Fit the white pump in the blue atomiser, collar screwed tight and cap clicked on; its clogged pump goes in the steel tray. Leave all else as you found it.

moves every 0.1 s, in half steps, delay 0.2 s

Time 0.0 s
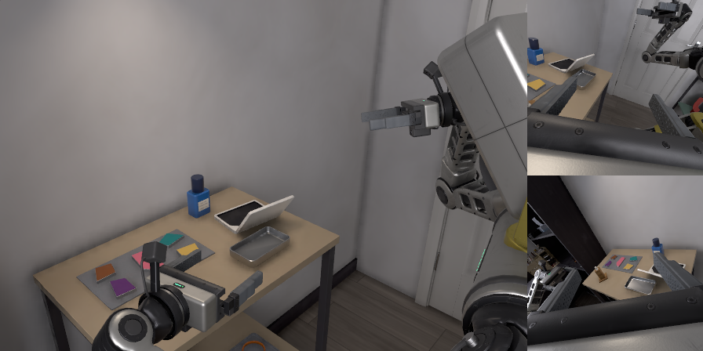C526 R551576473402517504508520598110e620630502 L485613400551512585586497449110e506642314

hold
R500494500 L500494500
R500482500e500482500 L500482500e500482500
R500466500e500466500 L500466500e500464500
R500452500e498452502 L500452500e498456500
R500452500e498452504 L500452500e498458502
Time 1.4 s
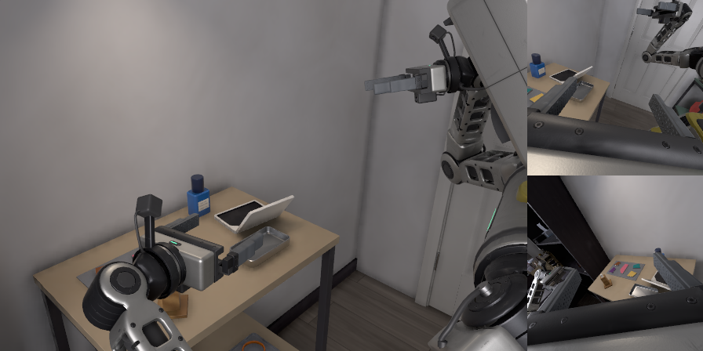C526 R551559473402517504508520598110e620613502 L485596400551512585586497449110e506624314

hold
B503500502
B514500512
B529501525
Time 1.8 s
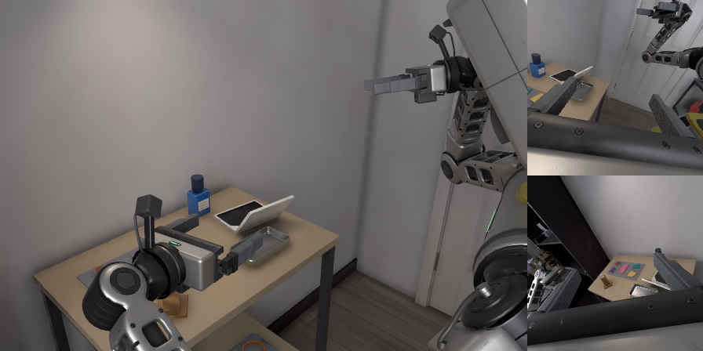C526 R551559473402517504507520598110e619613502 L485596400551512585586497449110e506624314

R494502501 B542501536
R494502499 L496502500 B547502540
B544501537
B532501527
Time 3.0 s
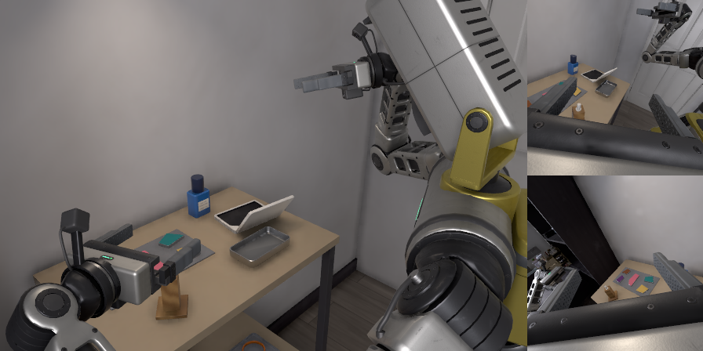C526 R516559476402517490493520598110e580612515 L462596394538512592592497462110e495624312

hold
R480520514500502498460 L507512509500498500485
R459542530502504496500 L514524522500496500500
R441566542505510488500 L518540536500490500500
R432584551508518481500 L524550545498484502500
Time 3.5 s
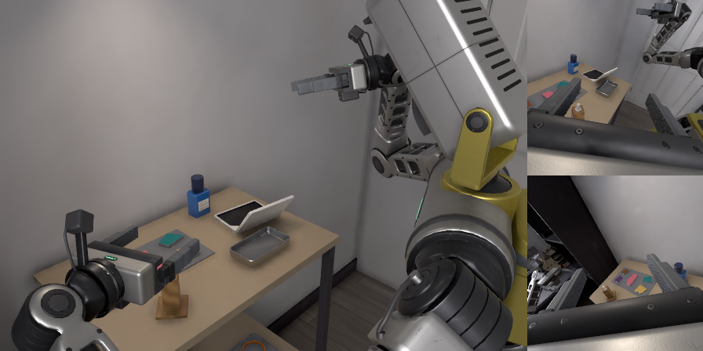C526 R510565480402520492496518598070e581617513 L464600398536512593593497464095e496626311

R428594555508520477500 L527558551498478502500
R428594559508520477500 L529560553498476502500
R428592559506522477500 L529560553498476502500
R426590557504522476500 L529560551498476502500
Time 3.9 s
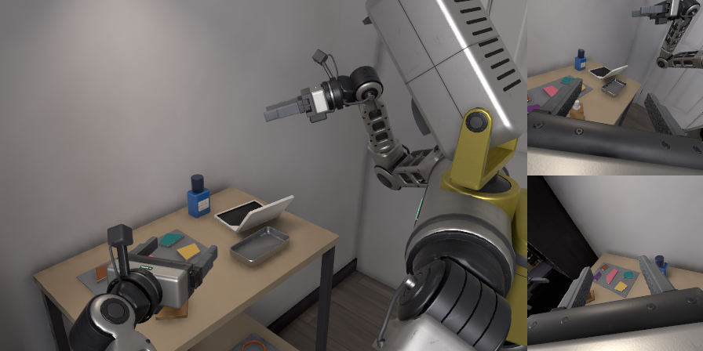C526 R494585492407537508513512598070e583622511 L470612409520514597598498480095e504633309

R426592557504520476500 L529562551498476502500
R428592559502520476500 L527562553498476502500
R428590557500520476500 L527560553496474502500
R428588555500518476500 L527558549496476502500
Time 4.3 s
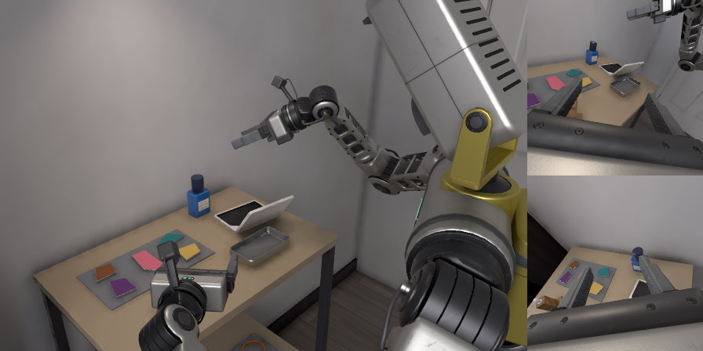C526 R480603503416550520527506596070e577624508 L475624419504515599600499496095e511639308

R430586553500516478500 L526552543498480502500
R437578550500514482500 L522544537500484502500
R450560539499510488500 L517534528
R465540527 L512524519498496500500
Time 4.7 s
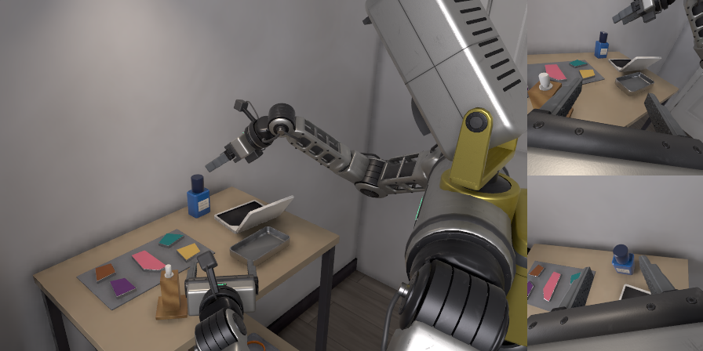C526 R465622515429564530539501592070e566624504 L481636429489517598599500512095e516645312

R481518512500502500500 L505512511
R495504506500502500500
R500498502
hold
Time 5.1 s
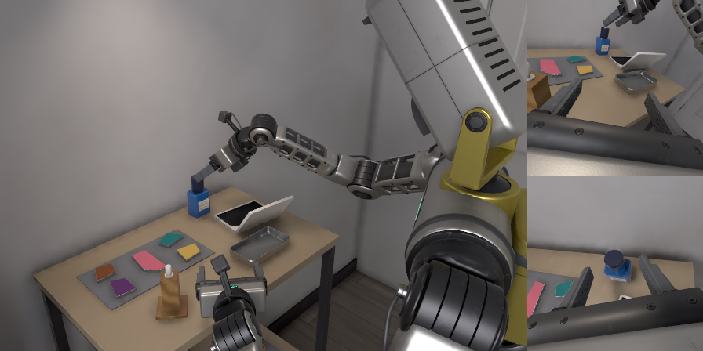C526 R460628518431565531541500591070e563624502 L483639432487517598599500513095e518648315

R498504500500500500486
R483524504
R471546511
R467548513
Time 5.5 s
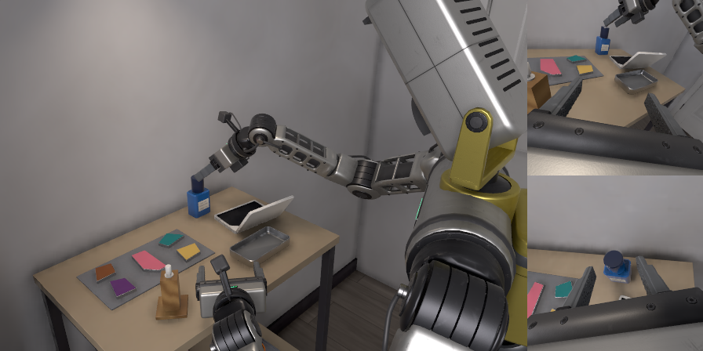C526 R458631519431566531541500591056e562624501 L483639432487517598599500513095e518647315

R473536511
R483518506
hold
hold
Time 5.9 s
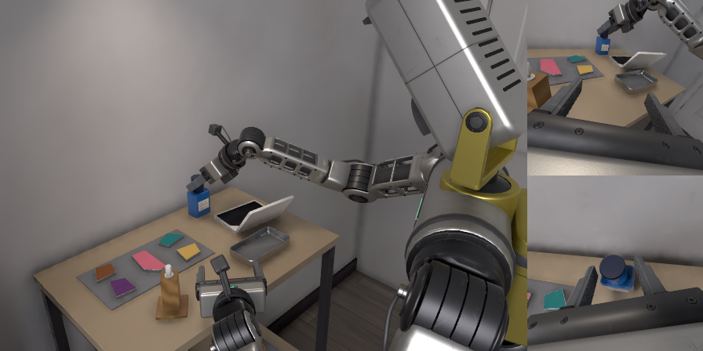C526 R453638521431566531541500591056e559625499 L483639432487518598599500513095e518647314

R500498500500500500460
R500500500500500500460
R500500500500500500460
R500500500500500500490
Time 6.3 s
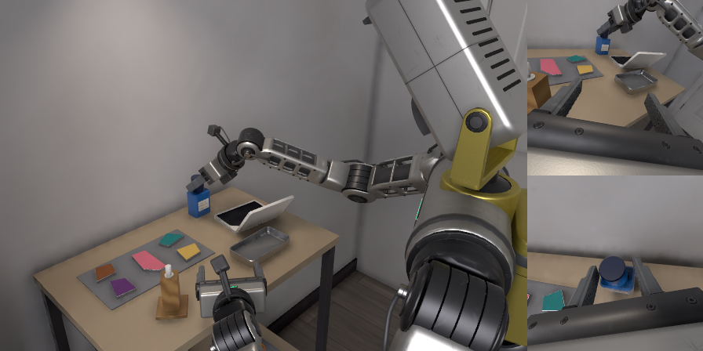C526 R453638521431566531541500591033e559625499 L483639432487517598599500513095e518647314

R500500500500500500490
R500500500500500500490
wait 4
R505480488e498502498
R513460471500496500500
R521448438500486502500
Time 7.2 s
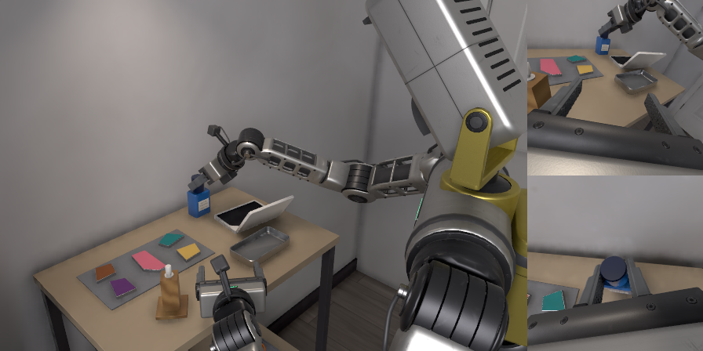C526 R454637520432566531541500591033e559625499 L483639432487518598599500513095e518648314

R529450413500474502500 L500500500
R533464397500462500500
R536476389500456500500
R536488385500454500500
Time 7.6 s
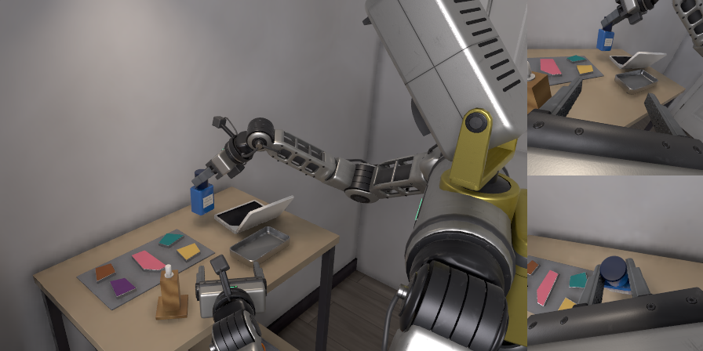C526 R459627503427565518524500597033e562626501 L483639432487517598599500513095e518648314

R536494383500454500500
R536500381500454500500
R538506381500454500500
R540512384500454500500e505520486
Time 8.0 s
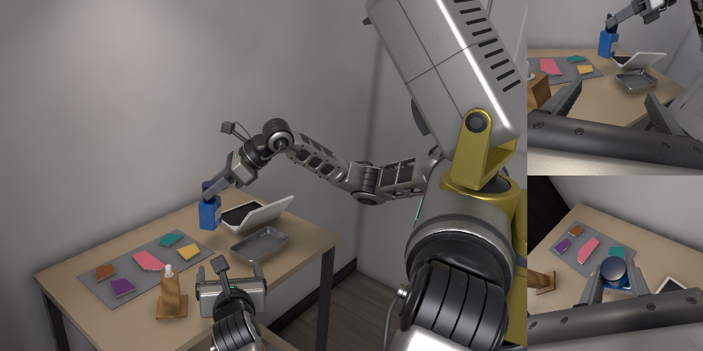C526 R468625474425565490486499599033e566628501 L483639432487517598599500513095e518648315

R540518386498456500500
R535526391498466500500
R532532405500476500500
R525536430500488500500
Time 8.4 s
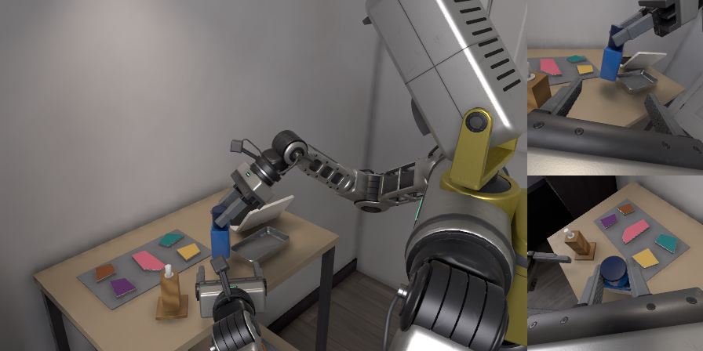C526 R476630450431565469459500591033e567633497 L483639432487517598599500513095e518647315

R516536457
R506530481
R503524494
R500514500
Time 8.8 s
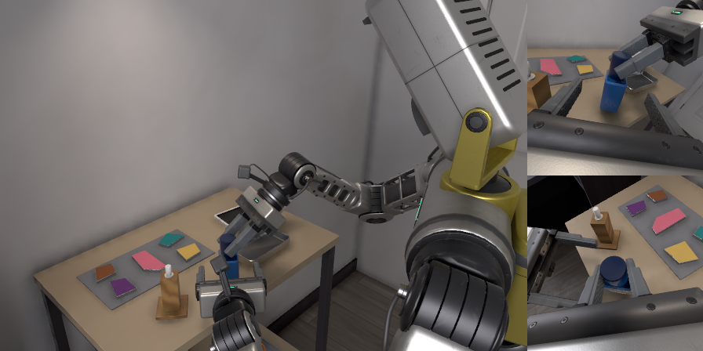C526 R479637442432565467456500590033e569638494 L483639432487518598599500513095e518647315

hold
hold
L498516520500500500475
L495532544
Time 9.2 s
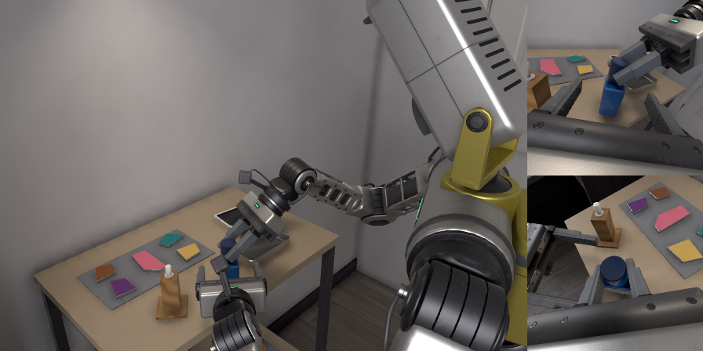C526 R479638442432565467456500590033e569638494 L483639432487517598599500513095e518647315

L492540559
L491540565
L494530556500498500500
L496516538
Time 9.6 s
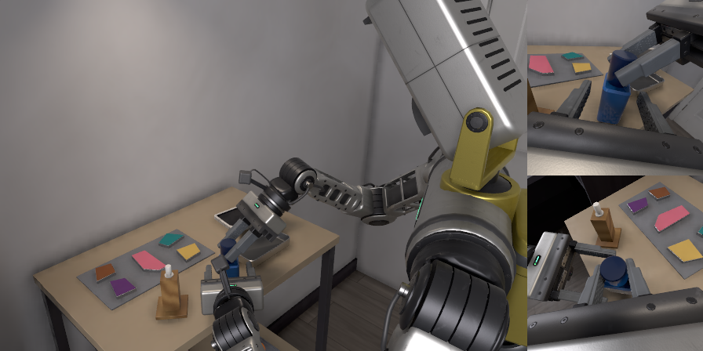C526 R479638442432565467456500590033e569638494 L481648445487517598599500513070e518652326

L496508518
L497502506
hold
L500500500500500500460
